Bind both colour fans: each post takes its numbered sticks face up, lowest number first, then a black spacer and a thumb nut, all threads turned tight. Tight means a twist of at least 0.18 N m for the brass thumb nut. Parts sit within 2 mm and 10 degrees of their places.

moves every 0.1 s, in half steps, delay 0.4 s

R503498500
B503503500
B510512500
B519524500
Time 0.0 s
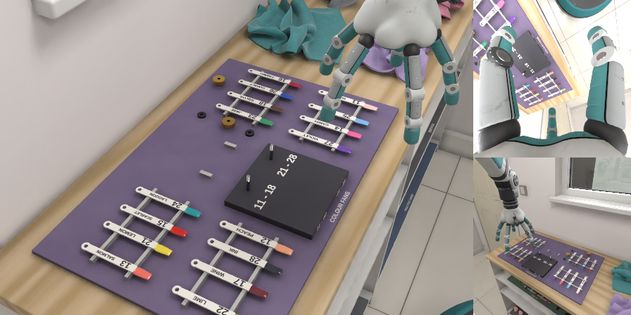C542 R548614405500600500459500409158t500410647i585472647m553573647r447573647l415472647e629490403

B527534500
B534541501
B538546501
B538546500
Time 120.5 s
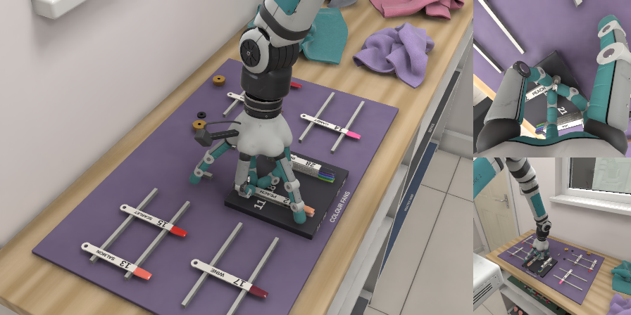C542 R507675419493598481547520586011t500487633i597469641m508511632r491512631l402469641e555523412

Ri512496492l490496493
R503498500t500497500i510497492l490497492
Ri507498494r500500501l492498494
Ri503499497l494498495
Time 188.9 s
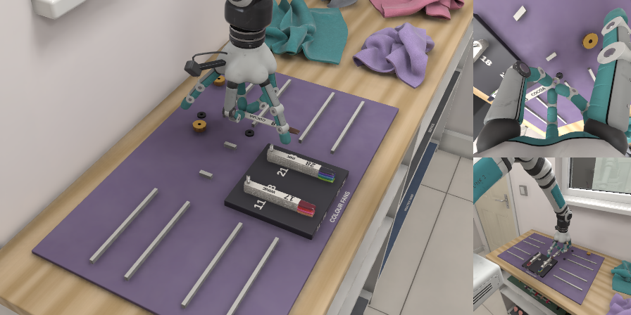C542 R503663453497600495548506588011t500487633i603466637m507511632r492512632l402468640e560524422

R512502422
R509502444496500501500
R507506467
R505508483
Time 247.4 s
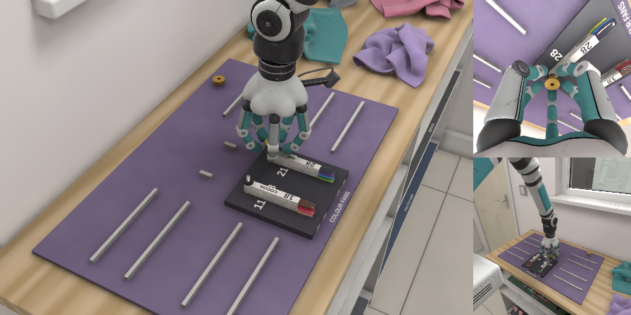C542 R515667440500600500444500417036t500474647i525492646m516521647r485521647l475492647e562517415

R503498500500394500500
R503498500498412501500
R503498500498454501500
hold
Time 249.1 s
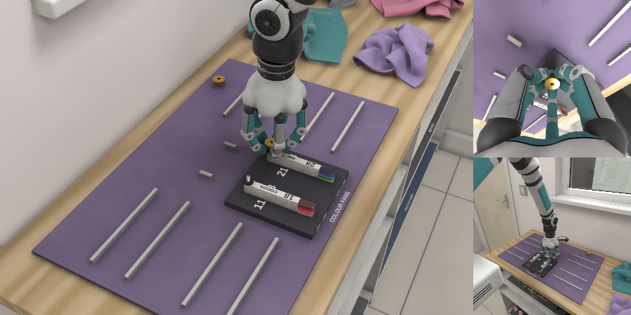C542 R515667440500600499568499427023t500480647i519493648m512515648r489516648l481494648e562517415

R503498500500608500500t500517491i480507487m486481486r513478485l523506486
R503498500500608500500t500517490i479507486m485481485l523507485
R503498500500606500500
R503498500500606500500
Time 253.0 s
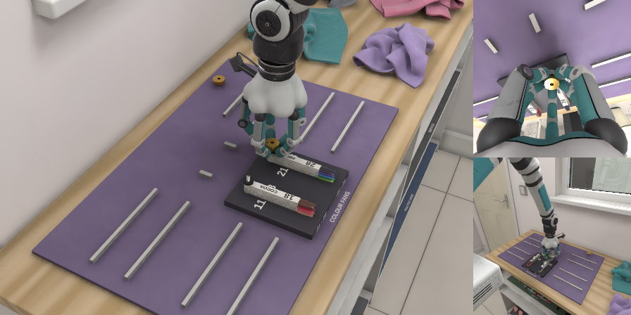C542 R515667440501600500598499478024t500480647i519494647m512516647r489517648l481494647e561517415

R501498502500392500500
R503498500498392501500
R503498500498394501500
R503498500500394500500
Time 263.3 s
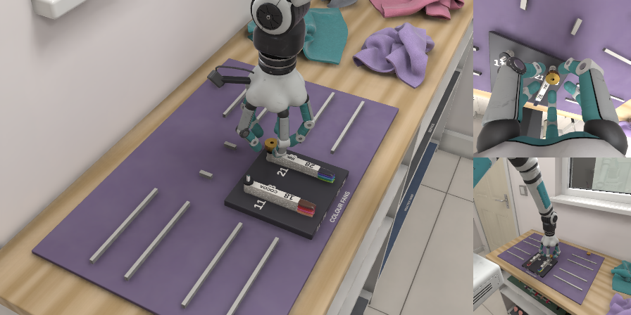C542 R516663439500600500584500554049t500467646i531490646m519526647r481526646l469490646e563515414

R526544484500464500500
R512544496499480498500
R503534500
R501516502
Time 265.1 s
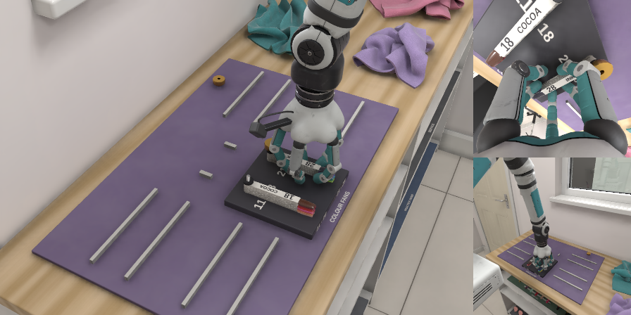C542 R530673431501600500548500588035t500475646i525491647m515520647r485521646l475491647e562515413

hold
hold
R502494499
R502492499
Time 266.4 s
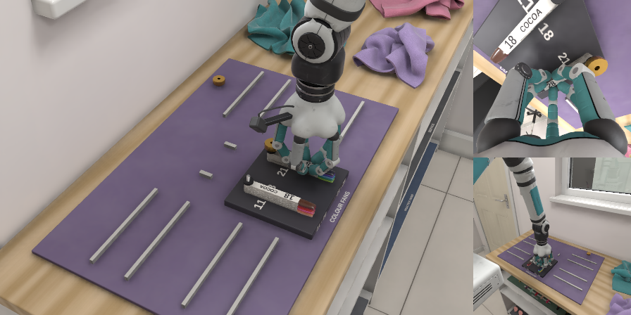C542 R530669431501600500548500588018t500483642i514492642m509515644r491515643l485492643e564513412

hold
hold
R503488500t500496501i506499502m504505502r497505502l494498502
R501480502500496500500t500494500i506498501m504505501r496505501l494498501
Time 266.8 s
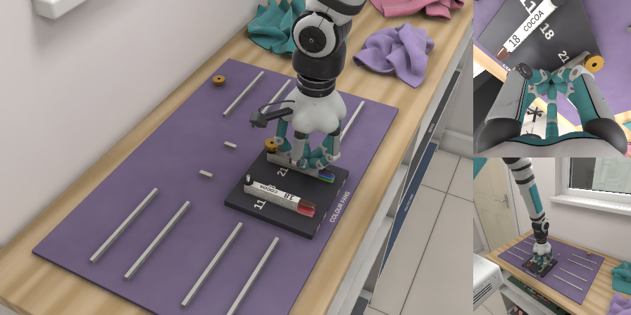C542 R530667430501600500548500588014t500483643i513495642m508511642r491512642l486495643e565511411

R500470503500482500500t500495500
R499468506500466500500r498503500
R496472514500456500500
R488480527498450501500i501500500l499500500
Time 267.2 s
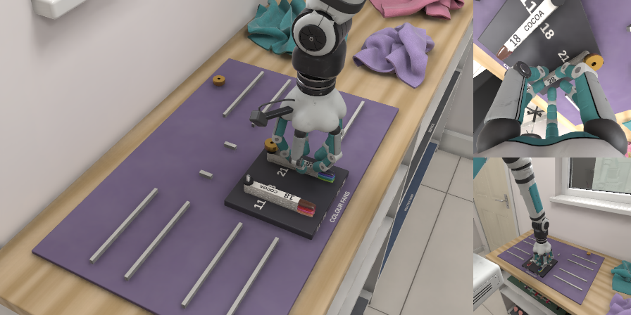C542 R530665431501600500547500588033t500475646i523492646m514520646r486520646l477492647e567510411

R481486541498444501500
R476490550500440500500
R474494554500436500500
R472496555500432500500
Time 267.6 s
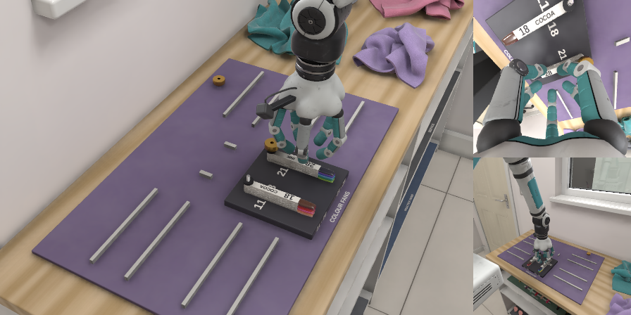C542 R529660432501600500524500597040t500472646i526491647m516522647r484522646l474491647e569507410

R471498557501426502500
R472498558501422502500
R472500558500418500500
R472498558500416500500
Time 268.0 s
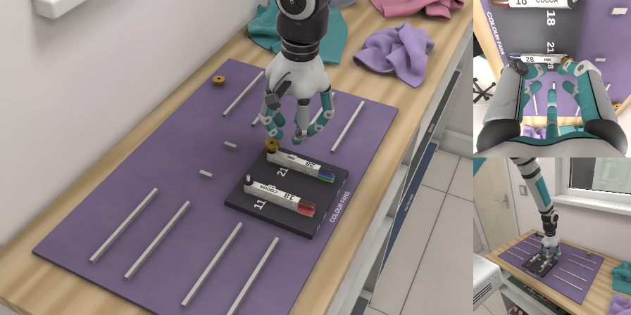C542 R523659443500600500479500598040t500472646i526491647m516522647r484523646l474491647e569509414

R471498557500414500500
R471498557501412502500
R472498558501410502500
R474498557501408502500
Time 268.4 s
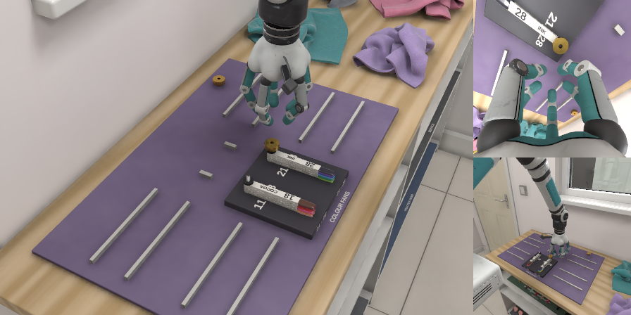C542 R517659455500600500428500570040t500472646i526491647m516522647r484523646l473491647e567514419

R472498555500408500500
R471498557500408500500
R471498557501410502500
R471498557501412502500
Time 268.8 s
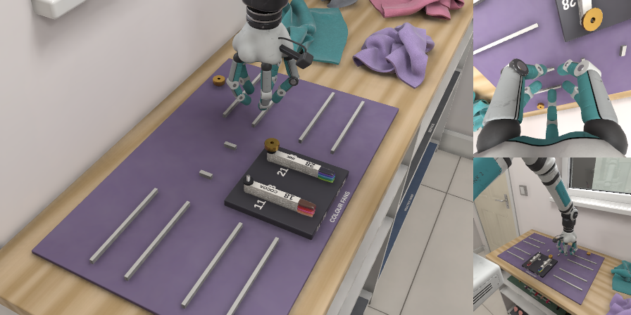C542 R510659468500600500401500512040t500472646i526491647m516522647r484523646l473491647e565520425

R472498558501412502500
R471500557501414502500
R472500555501418502500
R472500555503420500500
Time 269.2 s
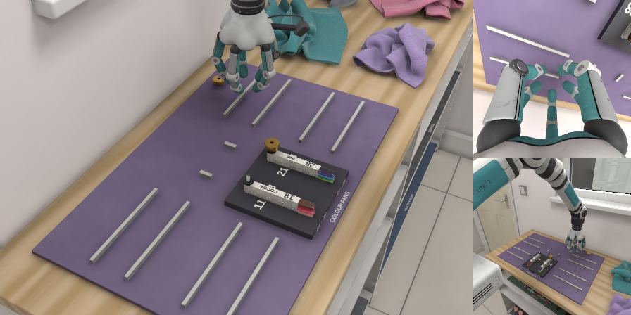C542 R503659481500600499419499441040t500472646i526491647m516522647r484523646l473491647e563530431

R472504555503424500500
R474512551500428500500
R480522542500432500500
R485528532501436502500
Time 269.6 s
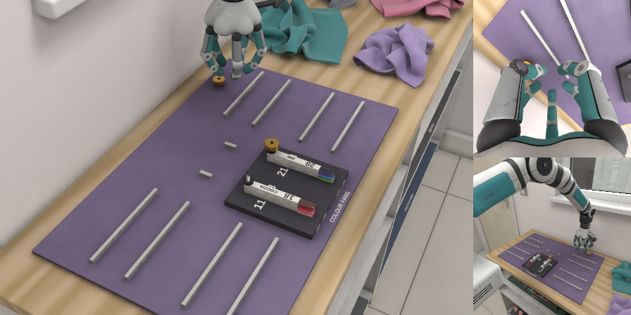C542 R497659492500600499461499408040t500472646i526491647m516522647r484523646l473491647e561538435

R491530520501442502500
R496528511501448502500
R500524503501454502500
R500518500501460502500
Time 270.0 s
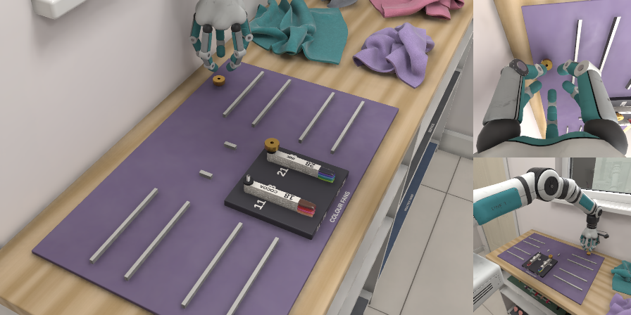C542 R492663502501600499513499401040t500472646i526491647m516522647r484523646l473491647e559553440

R502514499500476500500
R502508499
hold
hold
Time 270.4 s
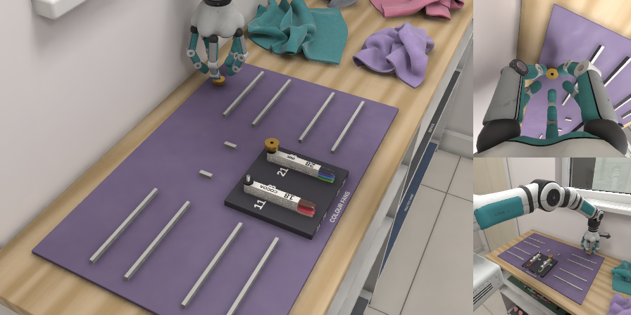C542 R490669504500600500548500412040t500472646i526491647m516522647r484523646l473491647e558562441

hold
hold
hold
hold
hold
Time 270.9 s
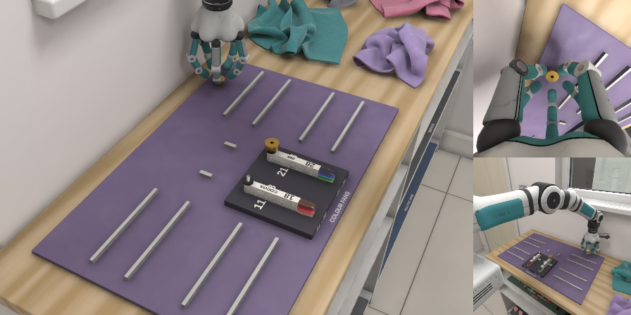C542 R490670504500600500554500416040t500472646i526491647m516522647r484523646l473491647e558564441

hold
hold
R502498496
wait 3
R502514499
R502528499
R502528499
R501514502
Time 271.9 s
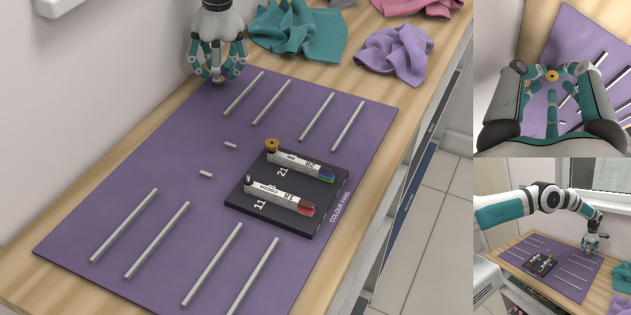C542 R490670504500600500554500416040t500472646i526491647m516522647r484523646l473491647e558564441

R503504500
hold
hold
Rt500501500i498501500m499498500r501499500l502501500
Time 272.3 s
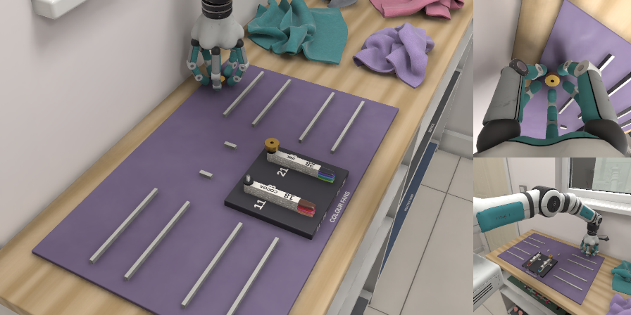C542 R490675504500600500554500416040t500472646i526491647m516522647r484523646l473491647e558568442

Rt500505500i495502500m497496500r503496500l505502500
Rm497496500
Rt500505500i495502500m497496500r503496500l505502500
Rt500505500i495502500m497495500r503496500l506502500
Rt500505500i495502500m497496500r503496500l506502500
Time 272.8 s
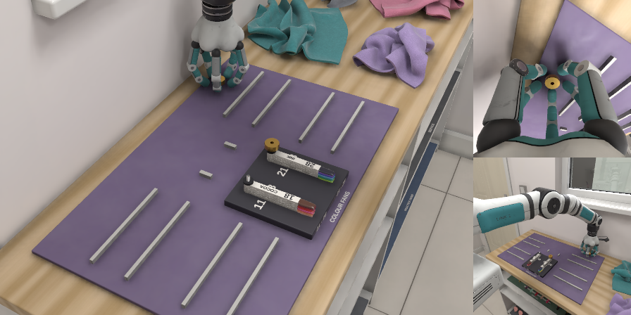C542 R490676504500600500554500416039t500472646i526491647m516522647r484523646l474491647e558569442

Rt500505500i494501500m496495500r503496500l506502500
Rt500505500i499500499m499499499r503496500l501500499
Rt500503499i494502497m496495497r503496498l507502497
R502500499t500508495i486505492m491487491r508489492l515505491
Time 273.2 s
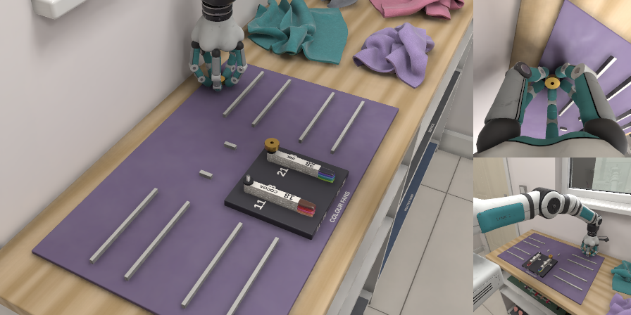C542 R490676504500600500554500416028t500478646i521494647m513518647r487518647l479494647e558569442

Rt500514491i478507487m486481486r513482486l523507486
Rt500515490i477508485m486480485r513481485l523508484
Rr512482487l522508486
R502492499t500514492i478508486
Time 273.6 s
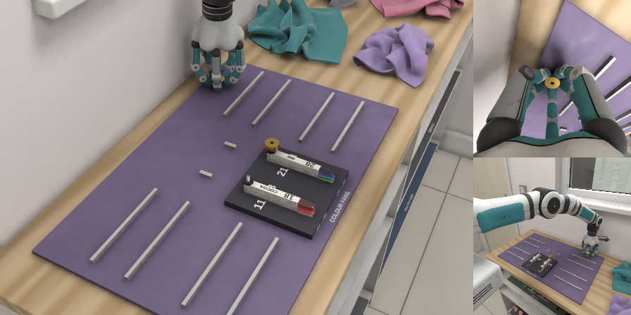C542 R490676504500600500554500416023t500482647i519494647m512516647r488516648l481494647e558569442

R503482498500498500500
R502458496500494500500
R504438489500490500500
R507428467500488500500
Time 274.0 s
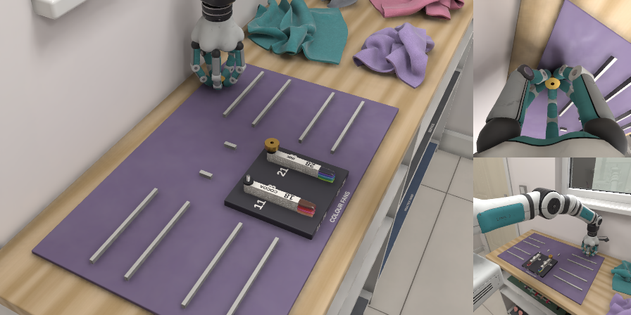C542 R490676504500600500554500416020t500483645i517494646m511515646r490515646l484494646e558569442

R511436440500488500500
R514456415500488500500
R517480397500488500500
R519494390499488498500i479509486l521509486
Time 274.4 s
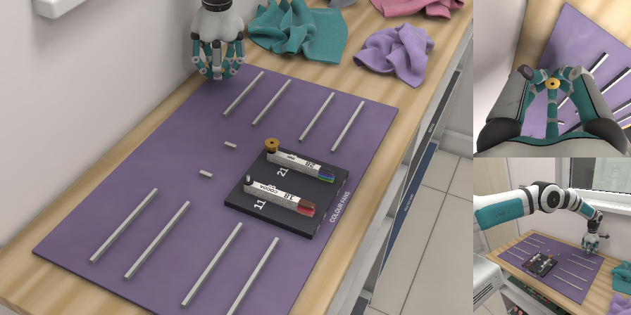C542 R490669503500600500557500418020t500483646i517494646m511515646r490515646l484494646e558561441

R519496390499488498500
R519498390500488500500
R519498390498488501500
R519498390497488500500
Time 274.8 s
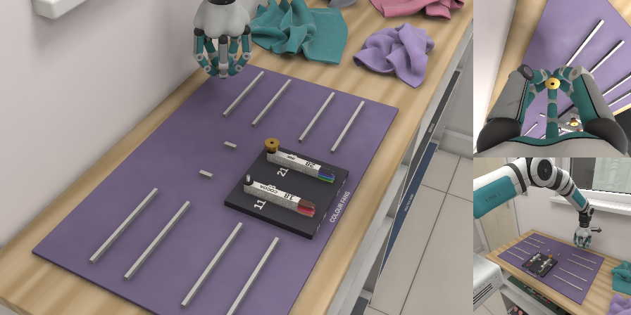C542 R493660487500600500564500423020t500483646i517494646m511515646r490515646l484494646e559539433

R519498393499488498500
R519498393500488500500
R519498393500488500500
R519498393497488500500
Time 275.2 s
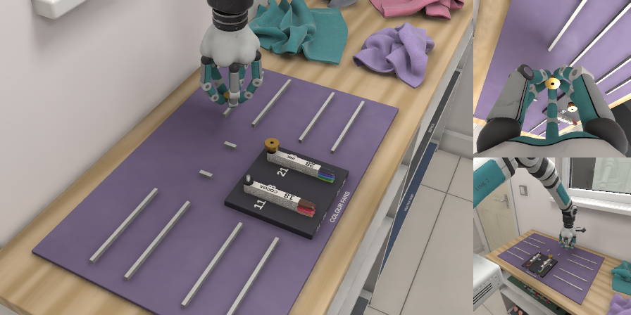C542 R497660463500600500571501430020t500483646i517494646m511515646r490515646l483494646e559526423

R518498401497488500500
R515500419499488498500i479510486m487480486r511481487l521510487
R511502440500490500500
R508504465498494501500
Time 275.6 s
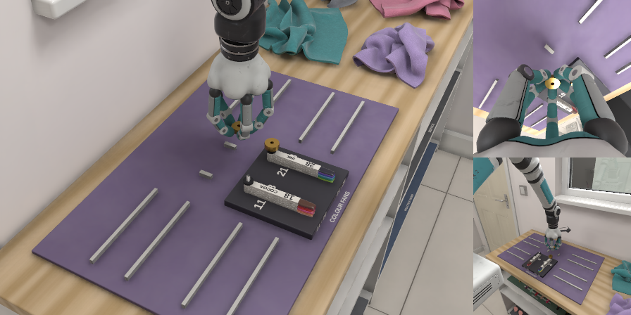C542 R501660440500600501577501436020t500483646i517494646m511515646r490515646l483494646e559518412

R505506483
R505506493
hold
hold
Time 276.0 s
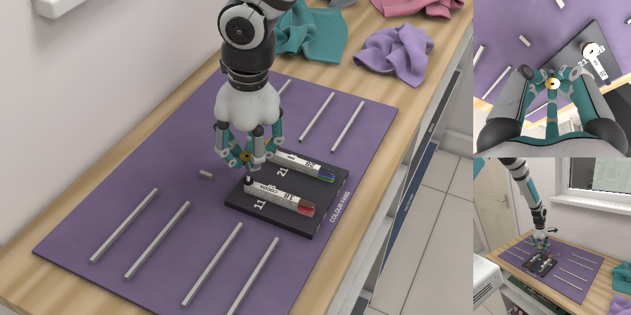C542 R504660422500600500582500443020t500483646i517494646m511515646r489515646l483494647e559514403

hold
hold
hold
R502498503
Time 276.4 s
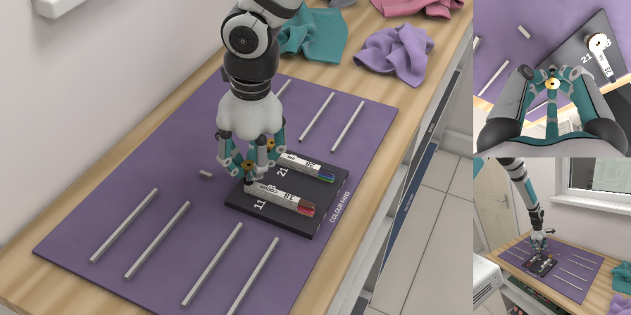C542 R504661420500600500583500444020t500483646i517495646m511515646r489515646l483494647e559514402

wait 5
Ri479510486m488480486l521511486
hold
hold
R501502502
R501508502
R501510502
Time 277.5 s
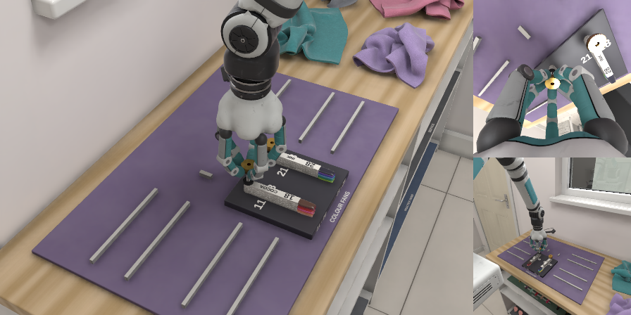C542 R504661420500600500583500444020t500483646i517495646m511515646r489515646l483495647e559514403

R501508502
R503508500
R503506500
hold
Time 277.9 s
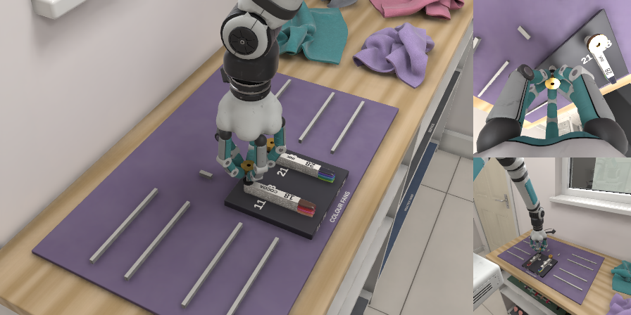C542 R504662420500600500583500444020t500483646i517495646m511515646r489515646l483495647e558515403

R501500502
hold
hold
hold
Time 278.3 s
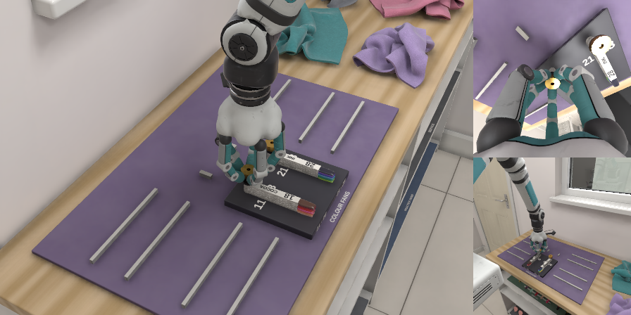C542 R504665420500600500583500444020t500483646i517495646m511515646r489515646l483495647e557516403

R503500500
R503504500500502500500
R503504500500516500500
R501500502500534500500
R501498502500564500500i479511486r511480486l521510486
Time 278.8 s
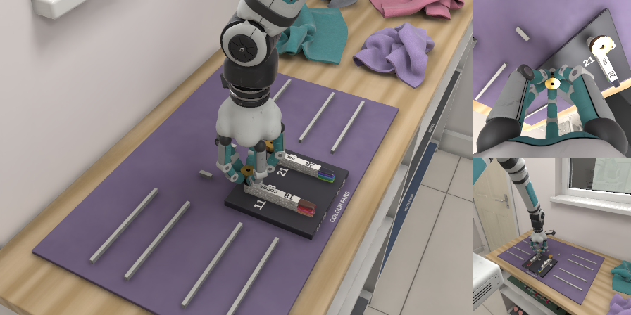C542 R504665420500600500583500444020t500483646i517495646m511515646r489515646l483495647e557516403

R502498503500592500500
R502500503500604500500
R501500502500606500500
R503498500500606500500
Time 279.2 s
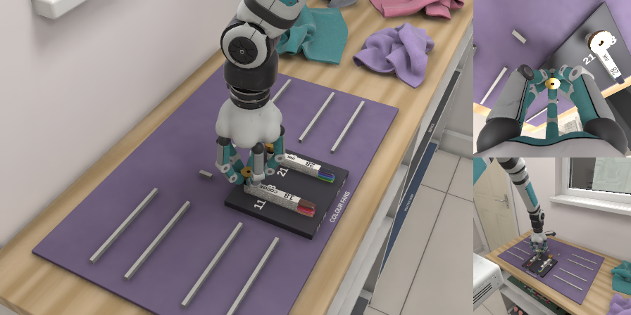C542 R504666420500600500575500434020t500483645i517494646m511515646r490515646l483495647e556517403

R503498500500608500500
R503500500500608500500
R501498502500606500500
R501498502500606500500
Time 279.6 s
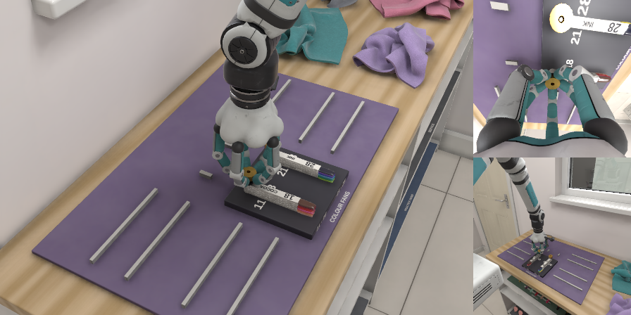C542 R504666421500600500514500401020t500483645i517495646m512515646r489515646l483495647e556517403

R501500502500608500500
R501498502500608500500t500513493i479512486l521509486
R501498502500606500500
R501500502500606500500
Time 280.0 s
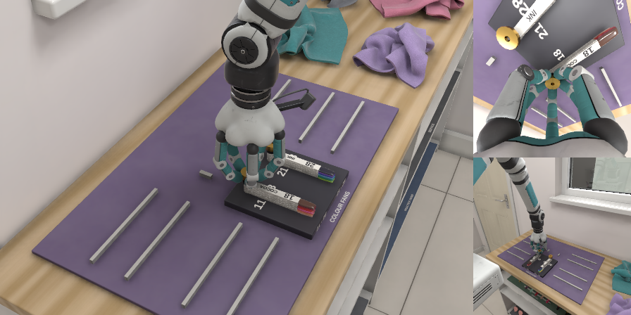C542 R504666421500600500440500420020t500483645i517495646m512515646r489515646l483495647e557517403

R501498502501606502500
R501498502501608502500
R501500502500608500500
R501500502500608500500
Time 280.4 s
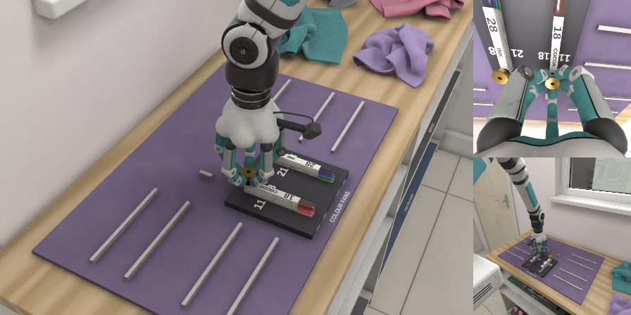C542 R505666420500600500401500486020t500483646i518495647m512515646r490515646l483495647e557517403

R501498502500606500500
R501498502500606500500
R501500502500608500500
R501498502501608502500
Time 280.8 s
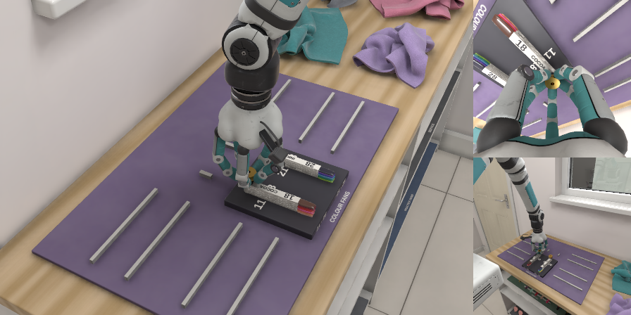C542 R505666420500600500420500561020t500483646i518495647m512515646r489515646l483495647e556517403

R501498502501606502500
R501500502500606500500
R501500502500608500500
R501498502500608500500
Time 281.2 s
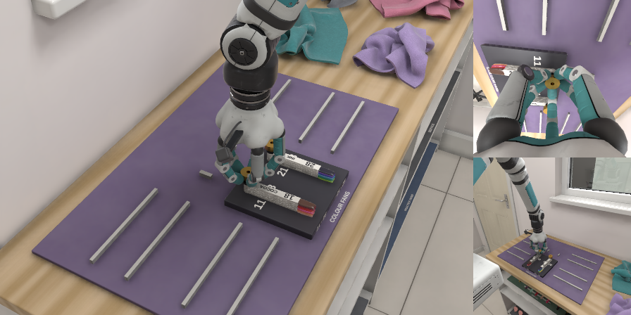C542 R504666420501600500487500599020t500483646i518495647m512515646r489515646l483495647e556517403

R501498502500606500500i479511485m487481486
R501500502500606500500
R502498503501606502500
R502498503501588502500
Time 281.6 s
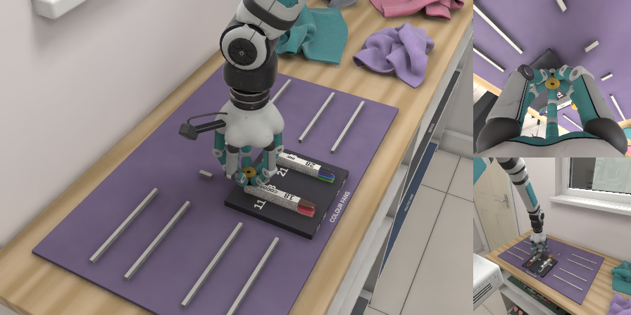C542 R504666420501600500561500579020t500483646i518495647m511515646r489515646l483495647e556517403

R501498502500546500500
hold
R503498500500502500500
hold
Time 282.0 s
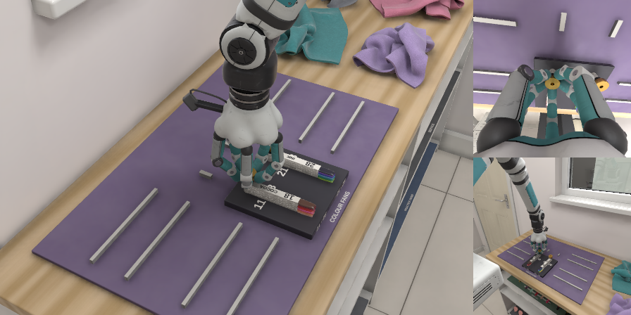C542 R504666420500600500599500514020t500483646i517495646m511515646r489515646l483495647e556517403

hold
hold
R501500502500498500500t500507496i489505494m494490494r506489494l511505494
Rt500501500i499500500m500499500r500499500l501500500
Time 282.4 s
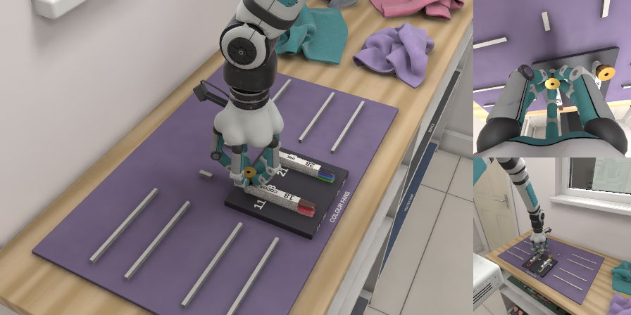C542 R504666420500600500600500493020t500483646i517496646m511515646r489515646l483495647e556517403

Rt500499500i501500500m501500500r500501500l499500500
R504500502500498500500t500499500
R504500502500486500500t500499499i501500499m500500499r500500499l500500499
R504500502500466500500t500499499m501500499l499500499
R504500502500436500500t500495500i505499500m503504500r497504500l496499500
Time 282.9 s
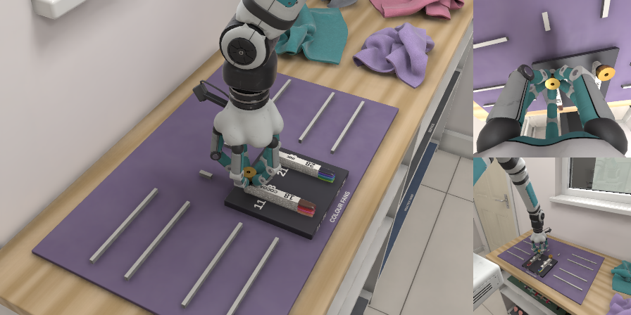C542 R504666420500600500600500494022t500483646i518495647m511516647r488516647l482494647e556517403

R503498500500408500500t500493500i506498500m504505500r496505500l493498499
R503498500498396501500t500493500m503504500
R503498500498394501500t500497501r499502500l497499500
R501498502500394500500i501499500
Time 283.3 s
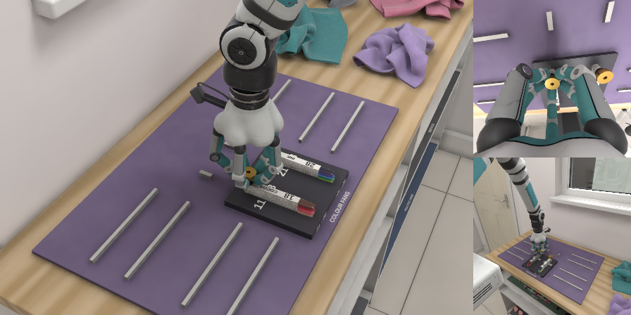C542 R504666420501600500600499505025t500480646i519495646m512517647r487517646l481493647e556517403

R501498502500392500500
R503498500500392500500
R503498500500394500500
R503498500500394500500
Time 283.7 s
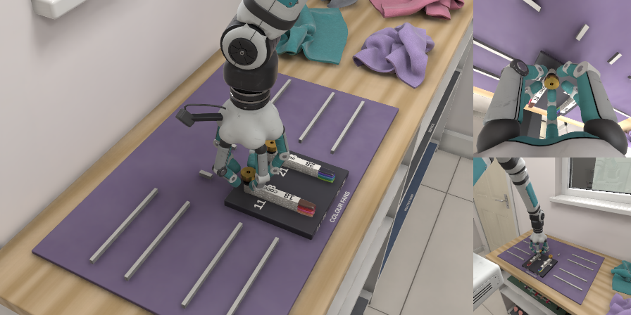C542 R504666420500600500572500570037t500473646i525493646m515521646r484521646l475492646e556517403

R501500502500392500500
R501500502498392501500
R503498500498394501500
R503498500500394500500
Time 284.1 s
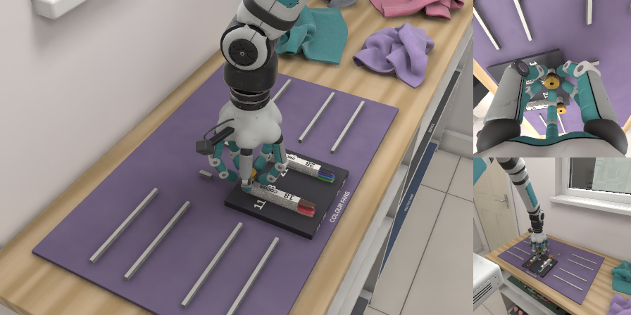C542 R504666420500600501501499600037t500474647i525492646m515522646r485522646l475492647e556517403

R503498500500392500500
R503498500500392500500
R503498500500394500500
R501498502500394500500
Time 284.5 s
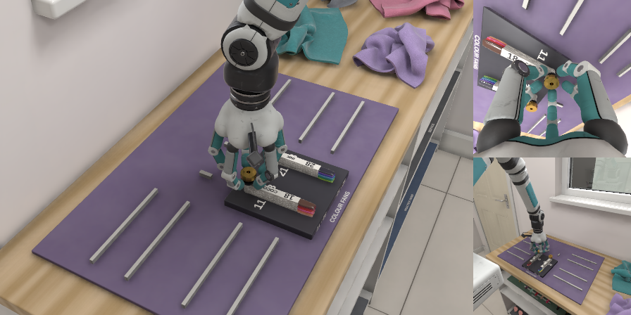C542 R504666420500600500430500571037t500474647i525492646m515522646r485522646l475492647e556517403

R501498502500394500500
R503498500500392500500
R503498500500392500500
R503498500500394500500
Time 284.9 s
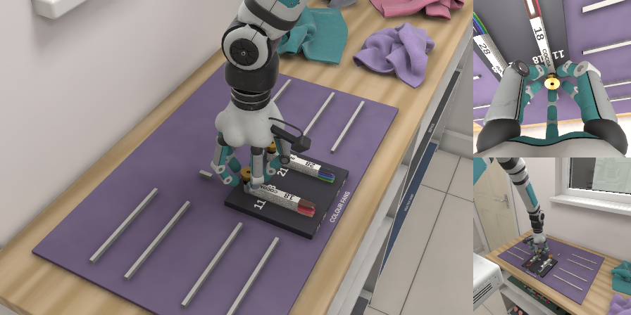C542 R504666420500600500400500501037t500474647i525492646m515522646r485522646l475492647e556517403

R501500502500394500500
R503500500500392500500
R503498500500392500500
R503498500500394500500
